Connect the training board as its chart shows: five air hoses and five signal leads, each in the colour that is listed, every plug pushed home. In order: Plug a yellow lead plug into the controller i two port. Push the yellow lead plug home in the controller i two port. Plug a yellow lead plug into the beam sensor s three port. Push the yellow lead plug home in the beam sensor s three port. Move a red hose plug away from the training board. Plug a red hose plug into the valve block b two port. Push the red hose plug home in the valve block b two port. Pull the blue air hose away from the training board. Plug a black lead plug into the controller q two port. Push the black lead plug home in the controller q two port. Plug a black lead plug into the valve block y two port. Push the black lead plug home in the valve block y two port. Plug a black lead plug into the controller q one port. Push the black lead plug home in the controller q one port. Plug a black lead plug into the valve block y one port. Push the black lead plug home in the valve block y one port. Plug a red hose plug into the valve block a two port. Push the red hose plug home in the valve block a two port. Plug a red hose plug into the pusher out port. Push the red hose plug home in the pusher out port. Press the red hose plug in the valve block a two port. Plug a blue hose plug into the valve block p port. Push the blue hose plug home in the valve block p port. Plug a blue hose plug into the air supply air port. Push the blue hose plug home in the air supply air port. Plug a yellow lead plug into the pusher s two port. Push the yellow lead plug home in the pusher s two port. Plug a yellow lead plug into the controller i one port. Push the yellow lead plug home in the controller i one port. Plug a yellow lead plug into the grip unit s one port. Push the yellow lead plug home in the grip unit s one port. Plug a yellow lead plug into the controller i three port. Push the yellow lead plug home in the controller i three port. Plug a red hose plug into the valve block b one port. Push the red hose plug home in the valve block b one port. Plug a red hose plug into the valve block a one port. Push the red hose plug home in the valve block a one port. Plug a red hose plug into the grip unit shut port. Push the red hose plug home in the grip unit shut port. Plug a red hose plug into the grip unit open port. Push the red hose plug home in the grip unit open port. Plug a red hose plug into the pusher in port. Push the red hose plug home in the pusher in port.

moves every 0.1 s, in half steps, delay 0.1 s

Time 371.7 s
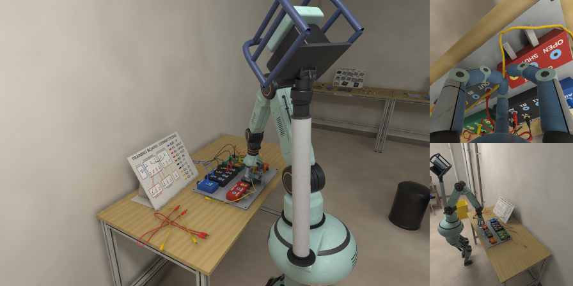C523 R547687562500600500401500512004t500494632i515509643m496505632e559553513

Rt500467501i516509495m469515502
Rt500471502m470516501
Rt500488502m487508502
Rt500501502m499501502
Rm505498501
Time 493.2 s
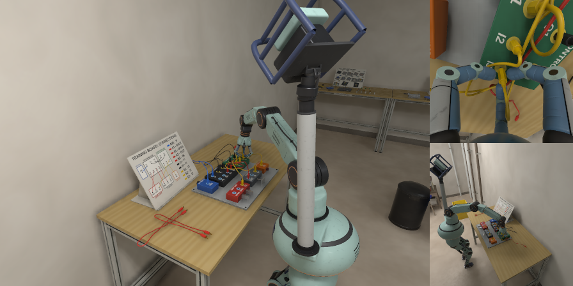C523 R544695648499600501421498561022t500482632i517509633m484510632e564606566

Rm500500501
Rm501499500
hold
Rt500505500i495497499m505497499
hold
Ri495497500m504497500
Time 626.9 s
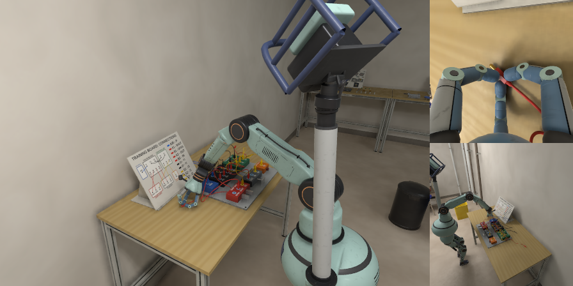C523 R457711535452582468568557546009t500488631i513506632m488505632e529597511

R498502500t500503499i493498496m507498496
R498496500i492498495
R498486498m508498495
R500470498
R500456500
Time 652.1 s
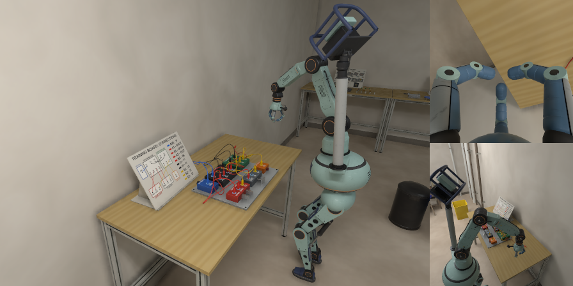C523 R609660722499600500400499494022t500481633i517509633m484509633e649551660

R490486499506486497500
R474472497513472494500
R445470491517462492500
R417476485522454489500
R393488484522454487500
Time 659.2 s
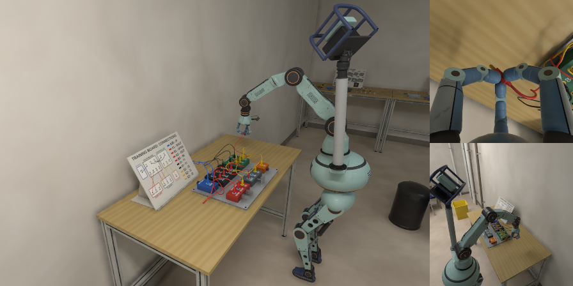C523 R553671688501600507446506416008t500490630i512505632m488505632e620564652

R549458392485556504500i488499492m512498492
R545464389492560501500t500499501
R538470386496562499500
R530476383498564498500
R519486386498564498500
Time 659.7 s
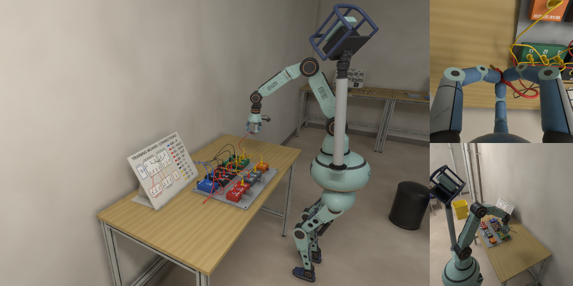C523 R564662657499600501410500457008t500490630i512505632m488506632e635551639

R511492386498564500500i487499491m513497491
R503498389498562500500
R497502391498562500500
R488508391498562500500m512498492
R482514393498562500500
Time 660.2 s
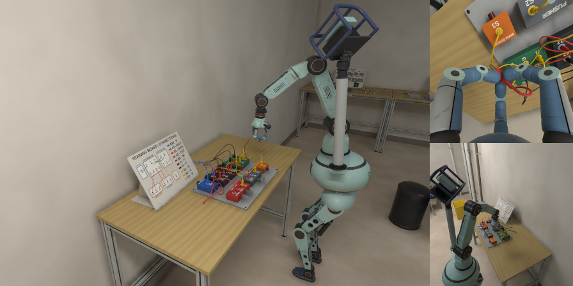C523 R565661628500600501401499514008t500489630i512505632m488506632e636549630

R475518398499560504500
R474520412501552508500t500500501m513498491
R483514447501532506500
R492504483
hold
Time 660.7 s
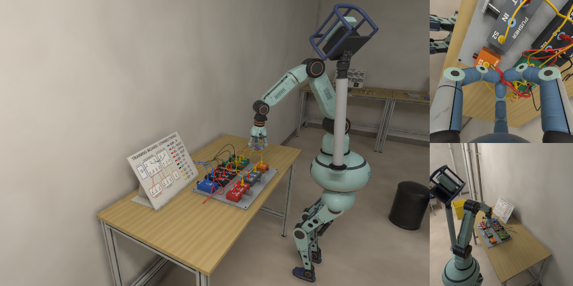C523 R560665610497600503413496549008t500489631i511506632m488506632e631551623

R500500500
Rt500499501
hold
hold
hold
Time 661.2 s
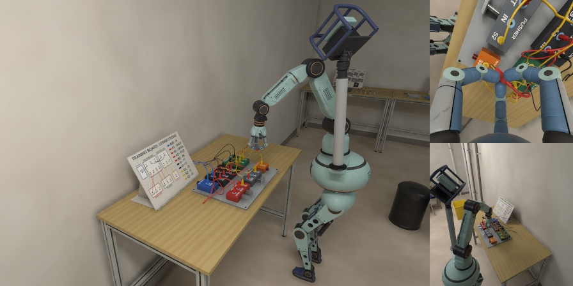C523 R560665610496600502413496549009t500489631i511506632m488506632e631551623

Rt500500501
hold
R500500500500502502500
R495510479505512509500
R489526450510526517500
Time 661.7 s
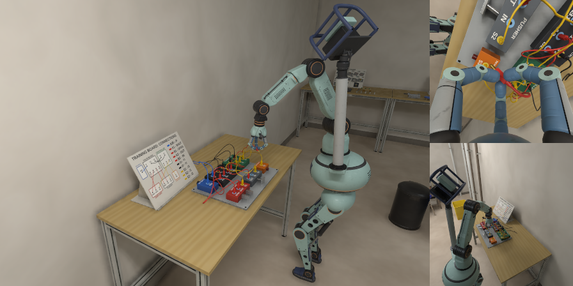C523 R559666608494600504415493552009t500489631i511506632m488506632e631551623

R488536440515528522500
R491536448517520526500m513499491
R493532463516510528500
R500530474515504526500
R503528480515502522500
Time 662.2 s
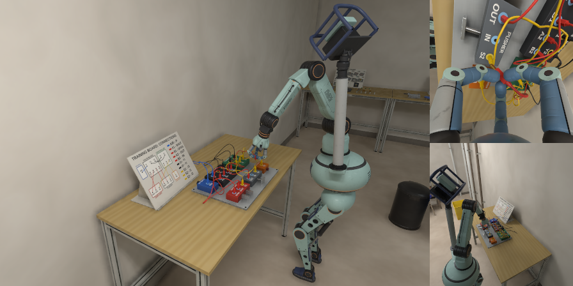C523 R556675597473594520429467561009t500489631i511506632m488506632e627554613

R502528482517500522500
R500528486517500522500
R499528490517500522500
R497530494519500527500
R497532494520500529500
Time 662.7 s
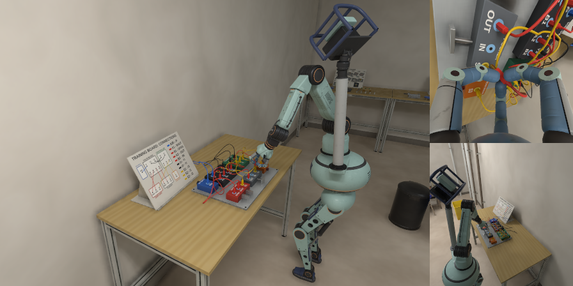C523 R556682594455582535438443554009t500489631i511506632m488506632e623559603

R497526494519500525500m513499492
R501518496514500518500
R502516498512500518500
R500520500513500520500
R489520507512500516500
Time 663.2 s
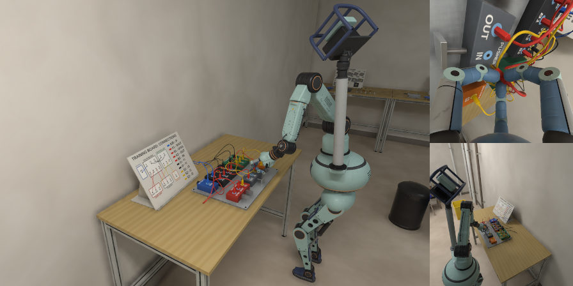C523 R555688593440566545451425545009t500489631i511506632m488506632e617568592

R476516513
R478510515
hold
hold
hold
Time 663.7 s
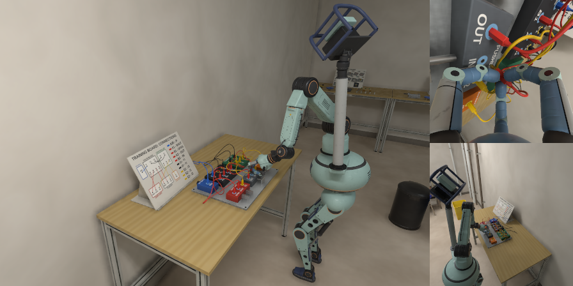C523 R551690596438563547454423543009t500489631i511506632m488506632e614571592

R507496495
R513492492
R517488490
R518490488
R518492486
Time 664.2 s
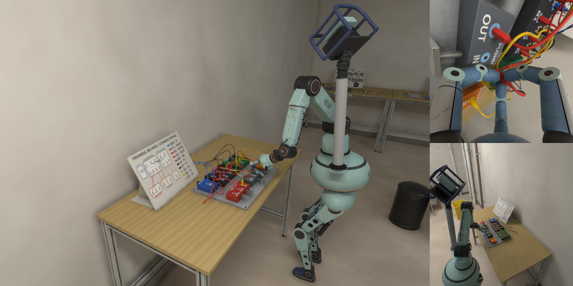C523 R554688594438563547454423543009t500489631i511506632m488506632e616570592

R518494488
R511496493
hold
hold
hold
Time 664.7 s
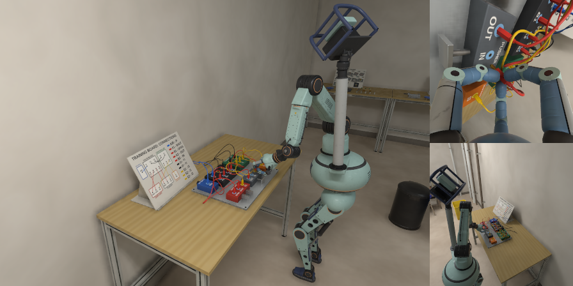C523 R557687592438563547454423543009t500489631i511506632m488506632e618568590

hold
hold
R500512500i488498492
R500522500
R498522502
R496516503
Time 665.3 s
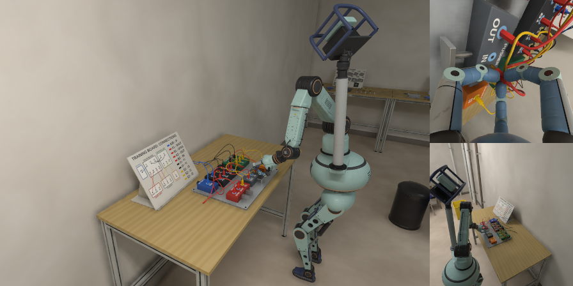C523 R557690592438563547454423543009t500489631i511506632m488506632e616571589

R489508509
R482502512
R480500511
R483500510
hold
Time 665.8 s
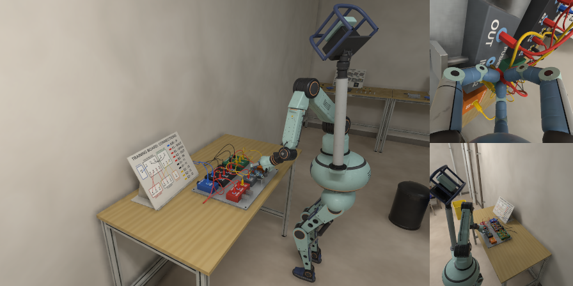C523 R553692594438563547454423543009t500489632i511506632m488506632e614572591

Rt500505496i490494493m510495493
hold
Rt500505497m510495494
hold
hold
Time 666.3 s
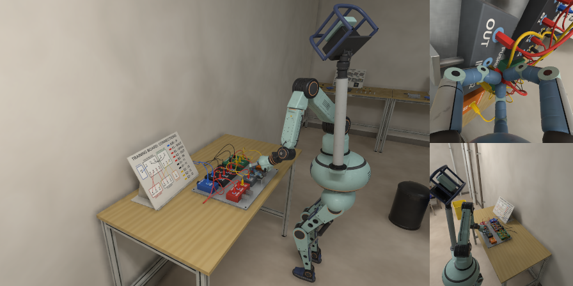C523 R552692595438563547454423543007t500491629i512505632m488505632e614572591

R498502500i490496494
R498504500502500498500t500501501i491497494m509496494
R498506500i491497495m509497495
R498508500t500500501i492498495m508497495
R500508500t500499502i493498496m507498496
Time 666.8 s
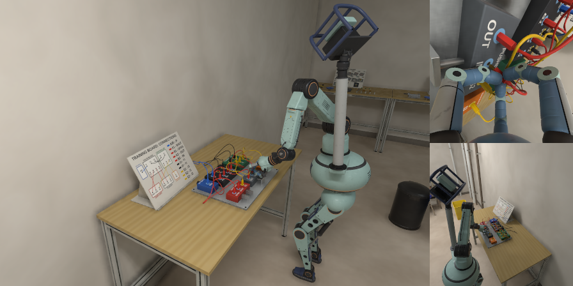C523 R552692595439563548453423542006t500492629i512504633m488505633e613573590

R500508500i494499496m506498496
Rt500498502i495499497m505499497
Rt500498502
Rt500498502i496500498m504499498
hold
hold
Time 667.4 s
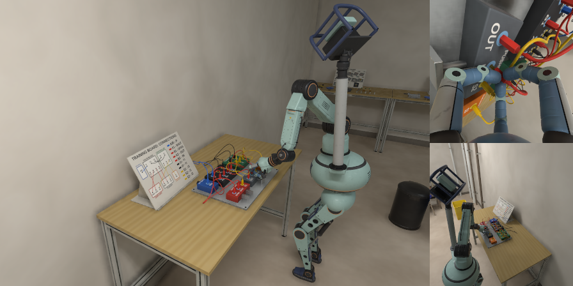C523 R552694594439563548453422542007t500491631i512505633m488505633e613574590

R500502502493500493500t500504498i490496493m510496493
R500502500484500482500t500510494i482492486m518491486
R500500500481500473500t500514489i476488478m524488478
R500500500480500471500t500512491
R500504498485500480500t500509494i475487477m524487477
